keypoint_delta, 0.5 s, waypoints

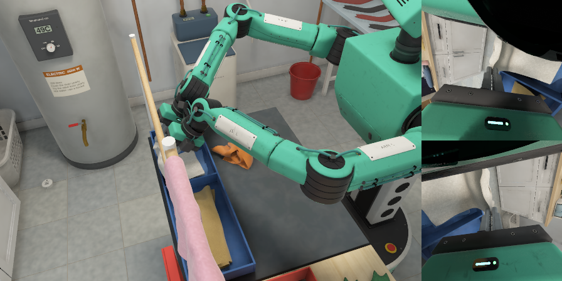R -207 788 789, -62 76 -21, -72 -65 -23, 4. L -172 779 696, -64 76 -14, 72 65 23, 3. Base. Camera 923, -3 71 70, 100 5 0

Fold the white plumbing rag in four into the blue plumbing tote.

R510515503502504500496498498 L510516503502502500496496498 B500500500
